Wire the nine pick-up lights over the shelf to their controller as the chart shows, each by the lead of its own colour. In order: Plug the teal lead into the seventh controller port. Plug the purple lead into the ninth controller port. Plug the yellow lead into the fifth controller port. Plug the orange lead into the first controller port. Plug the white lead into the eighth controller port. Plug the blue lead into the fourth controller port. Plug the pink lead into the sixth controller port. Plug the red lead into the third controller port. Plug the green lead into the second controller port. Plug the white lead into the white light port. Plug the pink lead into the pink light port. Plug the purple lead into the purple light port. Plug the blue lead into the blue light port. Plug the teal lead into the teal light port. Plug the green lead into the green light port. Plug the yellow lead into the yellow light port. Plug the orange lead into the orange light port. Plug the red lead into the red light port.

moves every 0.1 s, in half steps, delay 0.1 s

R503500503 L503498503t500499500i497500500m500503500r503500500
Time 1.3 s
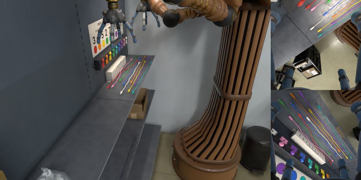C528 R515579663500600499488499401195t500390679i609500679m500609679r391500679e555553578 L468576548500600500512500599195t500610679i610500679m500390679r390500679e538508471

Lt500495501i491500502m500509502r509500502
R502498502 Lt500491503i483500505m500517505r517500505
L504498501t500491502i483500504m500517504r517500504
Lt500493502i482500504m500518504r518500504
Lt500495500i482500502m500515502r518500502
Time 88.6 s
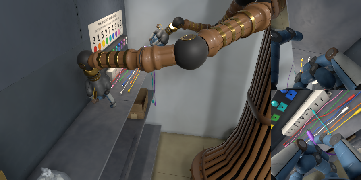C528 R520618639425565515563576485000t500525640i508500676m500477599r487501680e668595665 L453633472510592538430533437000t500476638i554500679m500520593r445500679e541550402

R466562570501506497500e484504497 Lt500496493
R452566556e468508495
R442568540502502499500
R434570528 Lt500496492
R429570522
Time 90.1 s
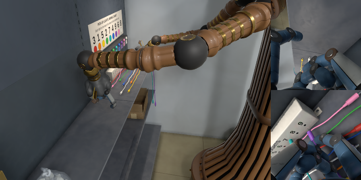C528 R485652660427566518564575483000t500525639i507500676m500477599r487501680e640597661 L453633472510592538430533437000t500475638i554500679m500520594r445500679e541550402

Lt500496492
hold
R501500497 Lt500496493
Lt500496492
Lt500496493
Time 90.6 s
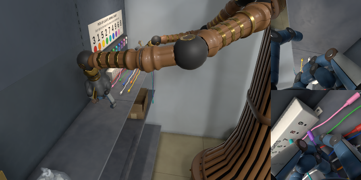C528 R484652660427566518564575483000t500525640i507500676m500477599r487501680e640597660 L453633472510592538430533437000t500475638i554500679m500520594r445500679e541550402

hold
hold
Lt500496492
Lt500496493
Lt500496492
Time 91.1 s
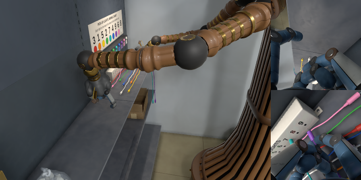C528 R484652660427566518564575483000t500525639i507500676m500477599r487501680e640597660 L453633472510592538430533437000t500475638i554500679m500520593r445500679e541550402

Lt500496494
Lt500496493
Lt500496492
Lt500496491
Lt500496493
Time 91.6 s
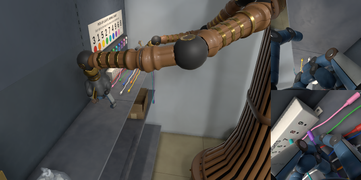C528 R484652660427566518564575483000t500525639i507500676m500477599r487501680e640597660 L453633472510592538430533437000t500475638i554500679m500520593r445500679e541550402

Lt500496492m500500504
Lt500496493m500500504
hold
Lt500496492
hold
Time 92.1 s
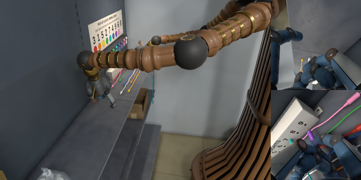C528 R484652660427566518564575483000t500525640i507500676m500477598r487501680e640597660 L453633472510592538430533437000t500475638i554500679m500520593r445500679e541550402

Lt500496493
hold
hold
hold
Lt500496492
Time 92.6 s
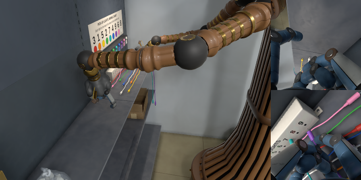C528 R484652660427566518564575483000t500525639i507500676m500477599r487501680e640597660 L453633472510592538430533437000t500475638i554500679m500520593r445500679e541550402

Lt500496491
Lt500496493
Lt500496492
Lt500496493
hold
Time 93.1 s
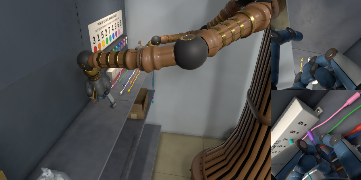C528 R484652660427566518564575483000t500525639i507500676m500477599r487501680e640597660 L453633472510592538430533437000t500475638i554500679m500520593r445500679e541550402

Lt500496492
hold
Lt500496493
Lt500496492
Lt500496493
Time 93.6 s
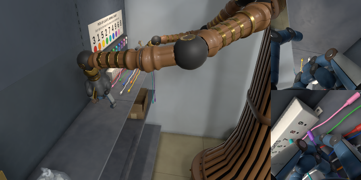C528 R484652660427566518564575483000t500525639i507500676m500477599r487501680e640597660 L453633472510592538430533437000t500475638i554500679m500520593r445500679e541550402

hold
R496496501 Lt500496492
R492496503501498497500
R493498505502498495500 Lt500496493
R493498505502498495500 Lt500496492m500500504
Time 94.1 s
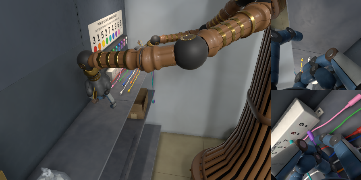C528 R483652661428567518565575484000t500525639i507500676m500477598r487501680e638596661 L453633472510592538430533437000t500475638i554500679m500520593r445500679e541550402

R494496500 Lt500496493m500500504
R496496501
R497498503 Lt500496492
R496498501500498500500 Lt500496491
R497500499 Lt500496493
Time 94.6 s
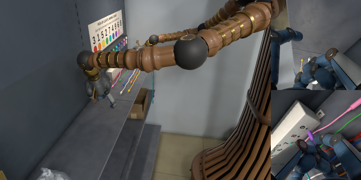C528 R481652661429568518566573485000t500525639i507500676m500477599r487501680e635593662 L453633472510592538430533437000t500475638i554500679m500520592r445500679e541550402

R497500499 Lt500496492
R496498501 Lt500496493
R496496501
R494496502 Lt500496492
R492496503
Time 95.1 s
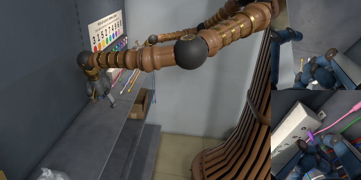C528 R480652661429568517567573486000t500525639i507502676m500477599r487502680e634592662 L453633472510592538430533437000t500475638i554500679m500520593r445500679e541550402

R489496504 Lt500496493
R487496505 Lt500496492
R486494507 Lt500496493
R484494508t500509483i497494498m500500507
R481494505i498492499r513492493 Lt500496492
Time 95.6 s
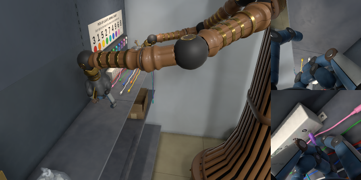C528 R478652662429569517567573486000t500525639i506508675m500477598r486508680e632591662 L453633472510592538430533437000t500475638i554500679m500520593r445500679e541550402

R480492503t500509483i496491499 Lt500496491
R483490506t500509485r513490494 Lt500496493
R488490509i496491499 Lt500496492m500500504
R504500501 Lt500496493m500500504
R519500495r507500496
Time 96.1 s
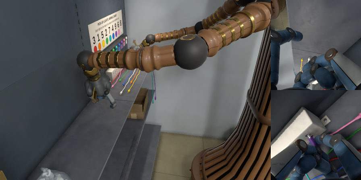C528 R475651663429568517567573486000t500525639i507501677m500477598r494500677e629590662 L453633472510592538430533436000t500475638i554500679m500520593r445500679e541550402

R522498496t500509484i496500498 Lt500496492
R518498498t500509483 Lt500496491
R510500498 Lt500496493
Rt500508486 Lt500496492
Lt500496493
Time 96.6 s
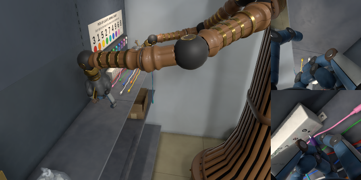C528 R479652662429568517566573486000t500525639i508501677m500478598r494500676e632592662 L453632472510592538430533437000t500475638i554500679m500520593r445500679e541550402

Rm500499507
R504498499t500509485 Lt500496492
Rt500509483 Lt500496491
Lt500496493
Lt500496492
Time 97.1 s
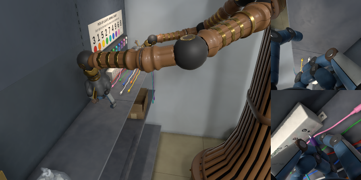C528 R479652662429568517566573486000t500525638i508501677m500477598r494500676e633592662 L453633472510592538430533437000t500475637i554500679m500520592r445500679e541550402

Rt500509485 Lt500496493
hold
Lt500496492
Lt500496491
Rt500509483 Lt500496493
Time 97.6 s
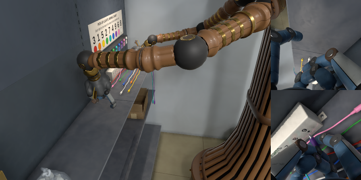C528 R479652662429568517566573486000t500526639i508501677m500477598r494500676e633592662 L453633472510592538430533437000t500475638i554500679m500520592r445500679e541550402

Lt500496492
Lt500496493
Rt500509485
Lt500496492
Lt500496491
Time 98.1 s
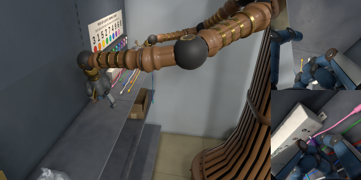C528 R479652662429568517566573486000t500526639i508501677m500477598r494500676e633592662 L453633472510592538430533437000t500475638i554500679m500520592r445500679e541550402

Lt500496493
Rt500509483 Lt500496492m500500504
Lt500496493m500500504
hold
Rt500508485 Lt500496492
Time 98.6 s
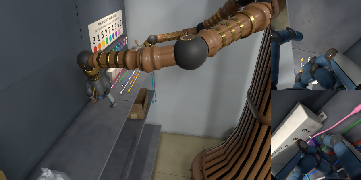C528 R479652662429568517566573486000t500525638i508501677m500477598r494500676e633592662 L453633472510592538430533437000t500475638i554500679m500520593r445500679e541550402

Rt500508486 Lt500496491
Lt500496493
Rt500509485 Lt500496492
Rt500509483 Lt500496493
hold
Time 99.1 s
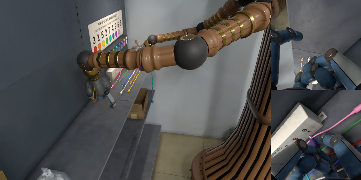C528 R479652662429568517566573486000t500526639i508501677m500477597r494500676e633592662 L453633472510592538430533437000t500475638i554500679m500520593r445500679e541550402

Lt500496492
Rt500508485 Lt500496491
Lt500496493
Rt500509485 Lt500496492
Lt500496493
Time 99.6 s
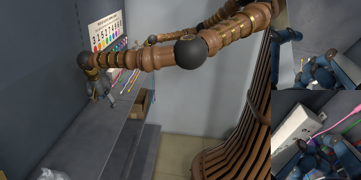C528 R479652662429568517566573486000t500525638i508501677m500477598r494500676e633592662 L453633472510592538430533437000t500475638i554500679m500520593r445500679e541550402

Rt500509484
Rt500509483 Lt500496492
Lt500496491
Rt500508486 Lt500496493
Lt500496492
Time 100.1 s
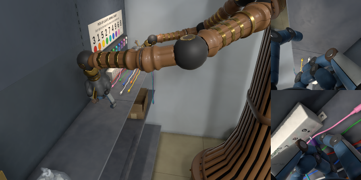C528 R479652662429568517566573486000t500526638i508501677m500477598r494500676e633592662 L453633472510592538430533437000t500475637i554500679m500520592r445500679e541550402

Lt500496493
Rt500509485
Rt500509484 Lt500496492
Rt500509483 Lt500496491
Lt500496493
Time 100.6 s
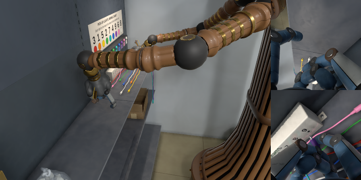C528 R479652662429568517566573486000t500525639i508501677m500477598r494500676e633592662 L453633472510592538430533437000t500475638i554500679m500520592r445500679e541550402

Rt500508486 Lt500496492m500500504
Lt500496493m500500504
hold
Rt500509485 Lt500496492
Rt500509484 Lt500496491
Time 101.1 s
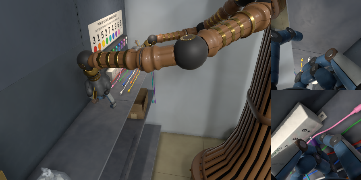C528 R479652662429568517566573486000t500526639i508501677m500477597r495500676e633592662 L453633472510592538430533437000t500475638i554500679m500520592r445500679e541550402

Rt500509483 Lt500496493
Lt500496492
Rt500508486 Lt500496493
hold
Lt500496492
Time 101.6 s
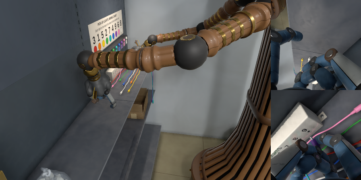C528 R479652662429568517566573486000t500526639i508501677m500477598r495500676e633592662 L453633472510592538430533437000t500474638i554500679m500520592r445500679e541550402

Rt500509485 Lt500496491
Rt500509483 Lt500496493
Lt500496492
Lt500496493
Rt500508485
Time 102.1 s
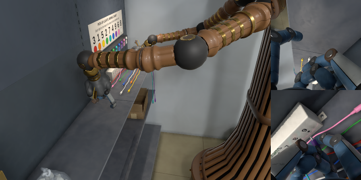C528 R479652662429568517566573486000t500525638i508501677m500477598r495500676e633592662 L453633472510592538430533437000t500474637i554500679m500520592r445500679e541550402

Lt500496492
Lt500496491
Rt500509485 Lt500496493
Rt500509483i504498502r493500503 Lt500496492
Rt500509483i504499502 Lt500496493
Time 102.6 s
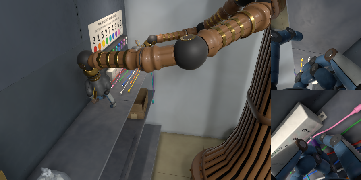C528 R479652662429568517566573486000t500526639i508501677m500477597r495500676e633592662 L453633472510592538430533437000t500474638i554500679m500520592r445500679e541550402

hold
Rt500508486 Lt500496492
Ri501500500 Lt500496491
Lt500496493
Rt500509485 Lt500496492m500500504
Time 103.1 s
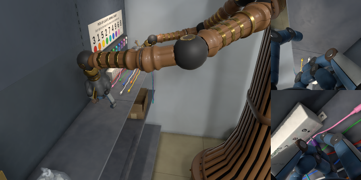C528 R479652662429568517566573486000t500526639i512500679m500477597r488500679e633592662 L453633472510592538430533437000t500475637i554500679m500520592r445500679e541550402

Rt500509483 Lt500496493m500500504
hold
Lt500496492
Rt500508485 Lt500496491
Lt500496493
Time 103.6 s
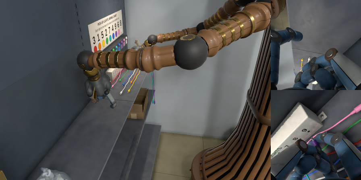C528 R479652662429568517566573486000t500526638i512500679m500477598r488500679e633592662 L453633472510592538430533437000t500474638i554500679m500520591r445500679e541550402

Lt500496492
Rt500509485 Lt500496493
Rt500509483
Rt500509483 Lt500496492
Lt500496491
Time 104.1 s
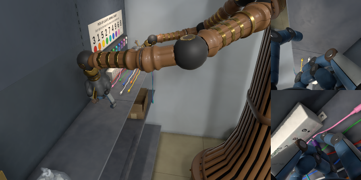C528 R479652662429568517566573486000t500526638i512500679m500477597r488500679e633592662 L453633472510592538430533437000t500474638i554500679m500520592r445500679e541550402

Rt500508486 Lt500496493
Lt500496492
Lt500496493
Rt500509485
Rt500509483 Lt500496492
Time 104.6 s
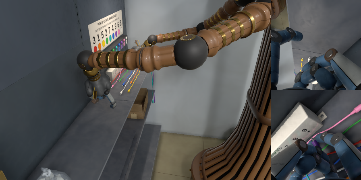C528 R479652662429568517566573486000t500526639i512500679m500477597r488500679e633592662 L453633472510592538430533437000t500474638i554500679m500520592r445500679e541550402

Lt500496491
Lt500496493
Rt500508486 Lt500496492
Lt500496493
hold
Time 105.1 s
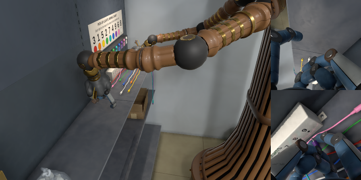C528 R479652662429568517566573486000t500526639i512500679m500477597r488500679e633592662 L453633472510592538430533437000t500474638i554500679m500520592r445500679e541550402

Rt500509485 Lt500496492
Rt500509483 Lt500496491
Lt500496493
Lt500496492m500500504
Rt500508486 Lt500496493m500500504
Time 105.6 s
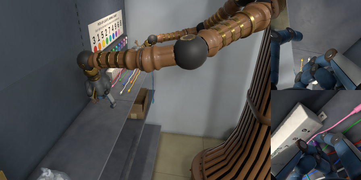C528 R479652662429568517566573486000t500526638i512500679m500477597r488500679e633592662 L453633472510592538430533437000t500474637i554500679m500520592r445500679e541550402

hold
Lt500496492
Lt500496491
Rt500509483 Lt500496492
hold
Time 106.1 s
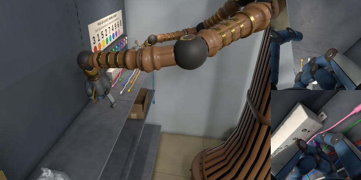C528 R479652662429568517566573486000t500526638i512500679m500477597r488500679e633592662 L453633472510592538430533437000t500474637i554500679m500520592r445500679e541550402

Lt500496493
Rt500508486
Lt500496492
Lt500496491
Lt500496493
